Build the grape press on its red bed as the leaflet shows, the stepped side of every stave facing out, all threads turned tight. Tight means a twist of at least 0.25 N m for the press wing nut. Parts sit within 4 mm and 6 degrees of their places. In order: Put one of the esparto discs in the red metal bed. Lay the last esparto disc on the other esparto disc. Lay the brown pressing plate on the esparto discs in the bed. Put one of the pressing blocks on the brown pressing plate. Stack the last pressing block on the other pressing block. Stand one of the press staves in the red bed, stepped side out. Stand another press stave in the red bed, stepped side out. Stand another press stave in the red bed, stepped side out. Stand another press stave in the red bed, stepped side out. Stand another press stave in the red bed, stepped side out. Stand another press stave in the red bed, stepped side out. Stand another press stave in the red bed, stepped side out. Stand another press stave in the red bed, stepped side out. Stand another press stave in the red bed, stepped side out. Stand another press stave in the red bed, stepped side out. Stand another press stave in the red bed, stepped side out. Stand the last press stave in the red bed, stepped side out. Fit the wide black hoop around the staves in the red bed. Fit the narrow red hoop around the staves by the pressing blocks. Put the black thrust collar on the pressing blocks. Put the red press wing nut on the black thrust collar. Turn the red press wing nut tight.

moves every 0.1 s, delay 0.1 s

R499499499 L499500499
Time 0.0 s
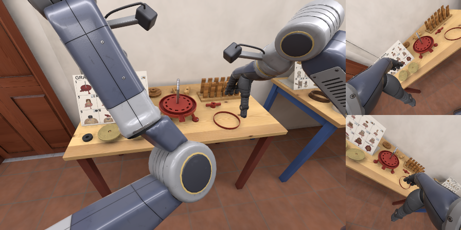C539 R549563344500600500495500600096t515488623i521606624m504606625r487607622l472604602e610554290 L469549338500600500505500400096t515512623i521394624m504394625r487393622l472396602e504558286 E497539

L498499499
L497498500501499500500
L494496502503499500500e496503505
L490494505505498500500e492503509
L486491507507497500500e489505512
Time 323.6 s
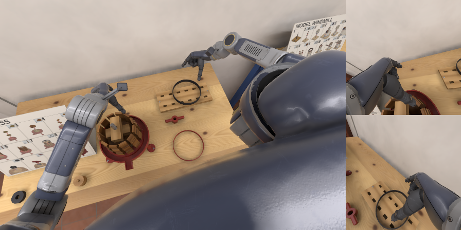C565 R525649380469591474436501577072t515488623i515606624m506544574r490540566l479539560e598578312 L443628327517596520551509414071t516513623i515396624m506456575r490459566l478461560e412618233 E470565

L462468478499504504500
L462468478499504504500
L461469477499503504500
L461471477499503505500e479484486
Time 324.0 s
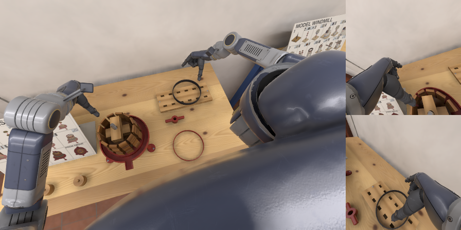C565 R525649380469591474436501577072t515488623i515606624m506544574r490540566l479539560e598578312 L427613318512597519546511412071t516513623i515396624m506456575r490459566l478461560e404614228 E470565

L461472476499503505500e479483484
L460472476500503504500e482484483
L460472476500503504500
L459473476499503504500
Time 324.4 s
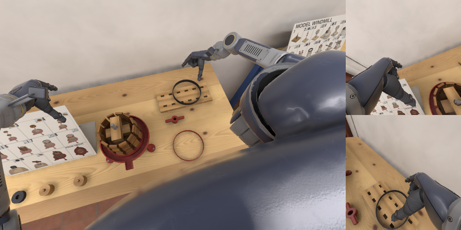C565 R525649380469591474436501577072t515488623i515606624m506544574r490540566l479539560e598579312 L409601308506598517541513410071t516513623i515396624m506456575r490459566l478461560e396608221 E470565

L459475476499504504500
L459476476500504505500
L458477475500503505500e490484480
L459479475500503504500e491484481
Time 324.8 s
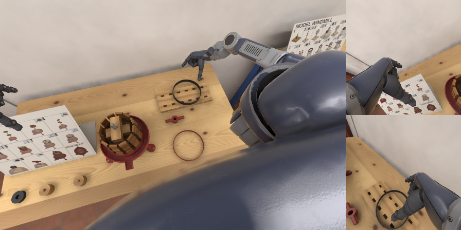C565 R525649380469591474436501577072t515488623i515606624m506544574r490540566l479539560e598578312 L390590298501599517534516407071t516513623i515396624m506456575r490459566l478461560e391601214 E470565

L464482478500503504500e493487486
L472486483500502503500e495490490
L484492490500501502500
hold
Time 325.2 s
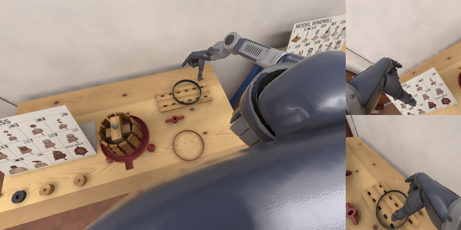C565 R525649380469591474436501577072t515488623i515606624m506544574r490540566l479539560e598579312 L374582289496598517530517406071t516513623i515396624m506456575r490459566l478461560e387595207 E470565

hold
hold
hold
hold
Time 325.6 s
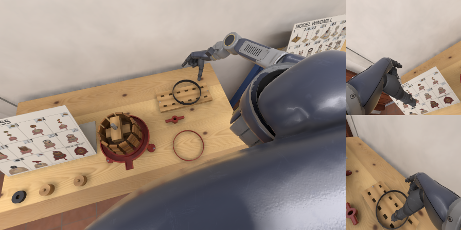C565 R525649380469591474436501577072t515488623i515606624m506544574r490540566l479539560e598579312 L373581289495598517529518406071t516513623i515396624m506456575r490459566l478461560e387595206 E470565

hold
R501499500
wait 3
R500501499 L500501498
R500506499e500505502 L500506498e499507501
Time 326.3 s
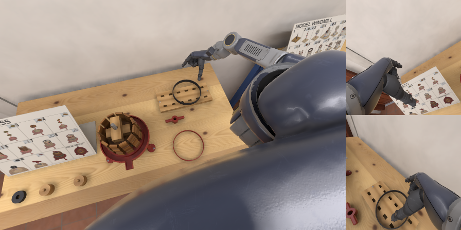C565 R526649380469591474436501577072t515488623i515606624m506544574r490540566l479539560e598579312 L373581289495598517529518406071t516513623i515396624m506456575r490459566l478461560e387595206 E470565

R500514499e500513502 L500514499e499514501
R500520499e500520501 L501520499e500520501
R500525499e499524500 L501525499e502524500
R501526499e498525500 L500526499e503525500
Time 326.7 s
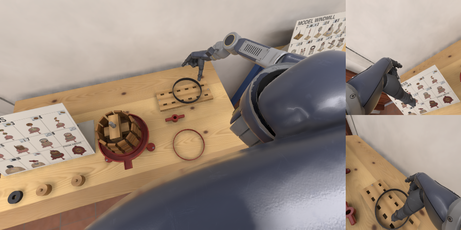C565 R526649380469591474436501577072t515488623i515606624m506544574r490540566l479539560e598578312 L373582289495598517529518406071t516513623i515396624m506456575r490459566l478461560e387595206 E470565

R501520499e499521500 L500520499e501521501
R500517499e500518500 L501517498e499518501
R500518499e500520501 L501519498e499519500
R500520499e500521501 L500520499e499520500
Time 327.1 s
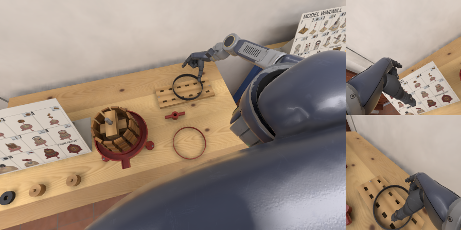C565 R526651380469591474436501577072t515488623i515606624m506544574r490540566l479539560e598579312 L373583289495598517529518406071t516513623i515396624m506456575r490459566l478461560e388596206 E470565

R500520499e500521500 L500520499e499520501
R500520499e500521500 L500521499e500521501
R500518499e500519500 L500518499e499519501
R501512499e501514501 L501512499e496514502
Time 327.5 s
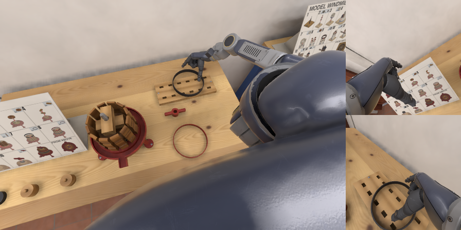C565 R526651380469591474436501577072t515488623i515606624m506544574r490540566l479539560e598579312 L373583289495598517529517406071t516513623i515396624m506456575r490459566l478461560e388596206 E470565

Re501507501
hold
R500500499 L500500498
R500501499
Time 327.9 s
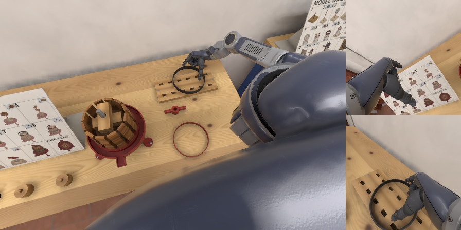C565 R526648380469591474436501577072t515488623i515606624m506544574r490540566l479539560e599578312 L373581289495598517529518406071t516513623i515396624m506456575r490459566l478461560e387595206 E470565

hold
R501499500 L502500501
R509498505 L514500507500499499500
R519497512 L528499515500498497500
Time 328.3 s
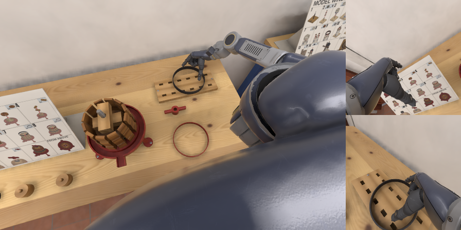C565 R526649380469591474436501577072t515488623i515606624m506544574r490540566l479539560e598578312 L373581289495598517529518406071t516513623i515396624m506456575r490459566l478461560e387595207 E470565

R526496518500501500500 L539499521500497496500
R529497521e496500504 L544500525500497496500
R522506515e493505506 L546501526500497496500
R512514507501500501500e493509504 L545502525500497496500
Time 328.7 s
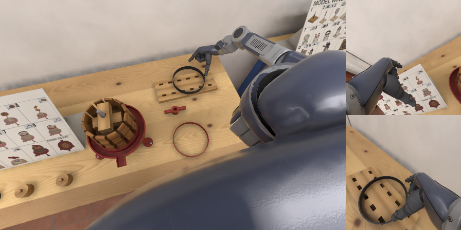C565 R536648387469591474437501578072t515488623i515606624m506544574r490540566l479539560e597579313 L389581298499599516534516407071t516513623i515396624m506456575r490459566l478461560e385594216 E470565

R504511502e495507502 L544504524501497495500
L544505524501496495500
L545506524501496496500e502492537
L545507524500497496500
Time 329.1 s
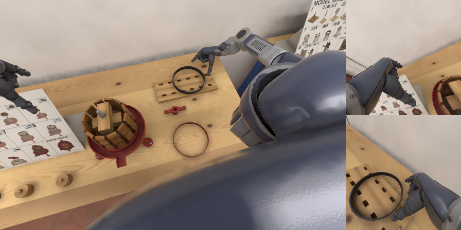C565 R539652390468591475437500578072t515488623i515606624m506544574r490540566l479539560e595582314 L409583309505598517540514409071t516513623i515396624m506456575r490459566l478461560e385591231 E470565

L544509524500497495500
L543511524501497495500
L543513523501497495500
R500499498 L543515523501497496500e518500533
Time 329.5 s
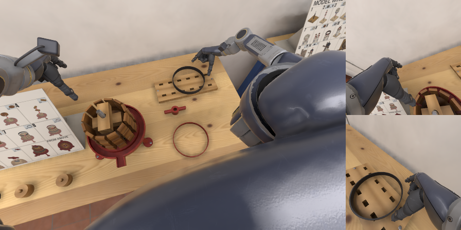C565 R539652390468591475437500578072t515488623i515606624m506544574r490540566l479539560e595582314 L429587320511598517545511411071t516513623i515396624m506456575r490459566l478461560e389589248 E470565

L542517523501497496500e520500530
L541519522501497496500e523504527
L540521522501497496500e525506524
L539523521501497496500e525507521
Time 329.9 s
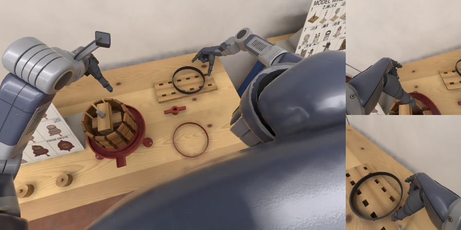C565 R539652389468591475437500578072t515488623i515606624m506544574r490540566l479539560e595581313 L448595331516597519550508414071t516513623i515396624m506456575r490459566l478461560e398590261 E470565

L538525520501497496500e525508518
L537528520501497496500e526510515
L536530519501497496500e526510513
L535531518501497496500e525509511
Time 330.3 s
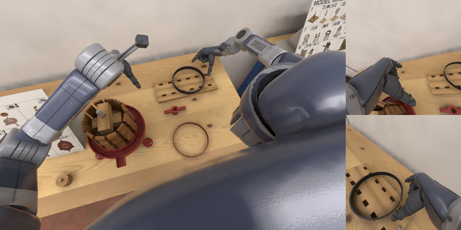C565 R539652389468591475437500578072t515488623i515606624m506544574r490540566l479539560e595582313 L466606340521596520554506416071t516513623i515396624m506456575r490459566l478461560e410593270 E470565

L533533518502498496500e525508509
L533534518502498497500
L533534518501497497500
L533534518501497496500
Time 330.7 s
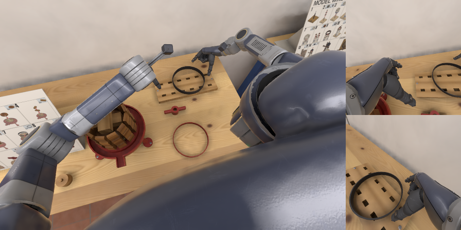C565 R539652389468591475437500578072t515488623i515606624m506544574r490540566l479539560e595581313 L482621349525594522558504418071t516513623i515396624m506456575r490459566l478461560e421597274 E470565

L533534518502498496500
L532533518502498496500e530499510
L532533518501497496500
L530533517501497497500
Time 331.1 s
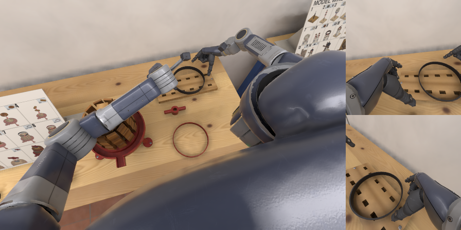C565 R539652389468591475437500578072t515488623i515606624m506544574r490540566l479539560e595581313 L497636358529593524561502421071t516513623i515396624m506456575r490459566l478461560e434599278 E470565

L522531512501498498500
L511527506501499498500
L503516502
hold
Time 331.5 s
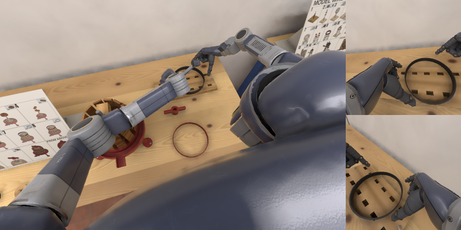C565 R539652389468591475437500578072t515488623i515606624m506544574r490540566l479539560e595581313 L507651363531592525563500422071t516513623i515396624m506456575r490459566l478461560e446599279 E470565

hold
hold
hold
hold
R499499499e496511498
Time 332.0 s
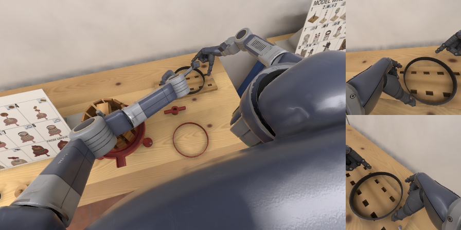C565 R539652389468591475437500578072t515488623i515606624m506544574r490540566l479539560e595581313 L507652364532591526563500422071t516513623i515396624m506456575r490459566l478461560e447599279 E470565

Re493521494
Re491524493
Re489524494
Re487524495
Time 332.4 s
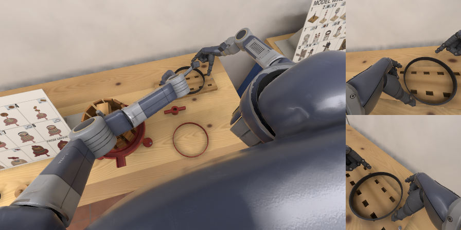C565 R539652389468591475437500578072t515488623i515606624m506544574r490540566l479539560e593589311 L507652364532591526563500422071t516513623i515396624m506456575r490459566l478461560e447599279 E470565

Re486523496
Re484521497
Re483520497
Re482519498
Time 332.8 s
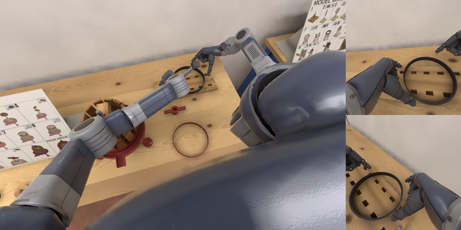C565 R539652389468591475437499578072t515488623i515606624m506544574r490540566l479539560e587599308 L507652364532591526563500422071t516513623i515396624m506456575r490459566l478461560e447599279 E470565

Re481518500
Re480516501
Re479514501
Re479512502
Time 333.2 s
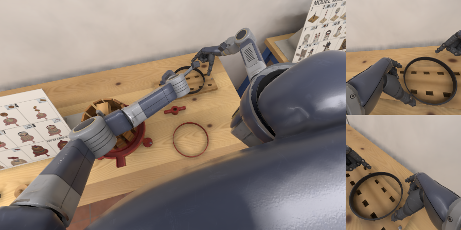C565 R539652389468591475437500578072t515488623i515606624m506544574r490540566l479539560e579607307 L507652364532591526563500422071t516513623i515396624m506456575r490459566l478461560e447599279 E470565

Re483509503
hold
R500498499
hold
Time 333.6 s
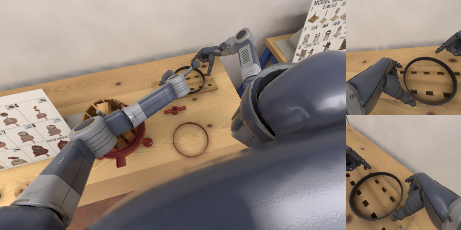C565 R539652389468591475437500578072t515488623i515606624m506544574r490540566l479539560e573611307 L507652364532591526563500422071t516513623i515396624m506456575r490459566l478461560e447599279 E470565

hold
R500501499 L499501498
R499509499 L499510498
R499518498 L499518499
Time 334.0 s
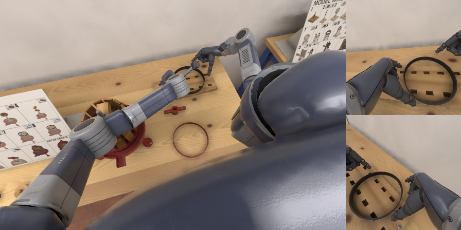C565 R539653390468591475437500578072t515488623i515606624m506544574r490540566l479539560e573611307 L507652364532591526563500422071t516513623i515396624m506456575r490459566l478461560e447599279 E470565

R498519497 L502519501
R496515496 L503515502
R497508496 L502508500
hold
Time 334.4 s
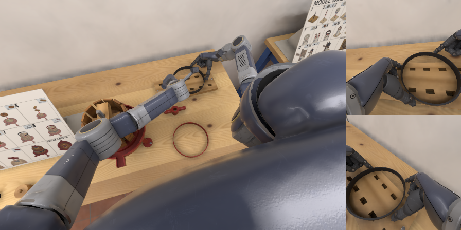C565 R538660389468591475437500578072t515488623i515606624m506544574r490540566l479539560e571612306 L508660364532591525563500422071t516513623i515396624m506456575r490459566l478461560e450600278 E470565

hold
Rt500510502i500496502 Lt500496501i500504501
Ri500488502 Lt500488501i500510501
Rt500509501i500492501 Lt499491501i500504500
Rt501501500 Lt500498501i500498500
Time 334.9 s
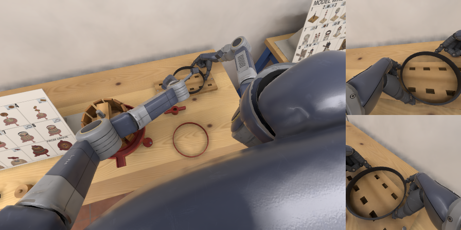C565 R538660388468591475437500578063t514494624i515600625m506544574r490540566l479539560e571613306 L508661364532591526563500423064t515508624i515401626m506456575r490459566l478461560e451600278 E470565

Rt502506502i501495502m500500499r500500499l500500499 Lt502495502i501503501m500500499r500500499l501500499
Rt501511502i501489503m500500497r500500497l500500497 Lt503489502i501511503m500500497r500500497l501500497
Rt501516502i501485503 Lt501485502i500513503
Rm500500497r500500497l501500497 Lt501486502m500500497r500500497l501500497
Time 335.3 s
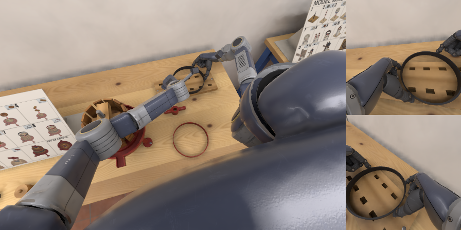C565 R538660389468591475437500578058t514498625i514597626m506544573r490540565l479539559e571613306 L508661364532591525563500423060t514504625i515403626m506456573r490460565l479461558e451600278 E470565

Rm500500497r500500497 Lt502486502i501511502m500500497r500500497l501500497
Ri502490501m500500497r500500497l501501498 Lt503486501m500500497
Rm500500497r500500497l500500498 Lm500500497r500500497l500500498
R498499497m500500497r500500497l500500498 L501498500t503487501i502510501m500500497l500500498
